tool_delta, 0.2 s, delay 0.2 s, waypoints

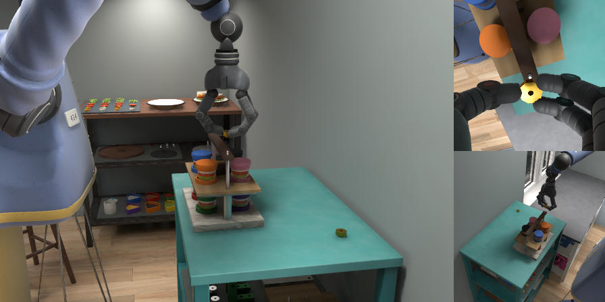R 1 277 1120, 1 100 -1, 98 -1 -18, 14, tips 0 -20 158, 15 17 160, -15 16 159. Base. Camera 530, 0 27 96, 100 0 0

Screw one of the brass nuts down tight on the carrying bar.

R500500532498503500487t500511494i500490495m500491496 B499501500
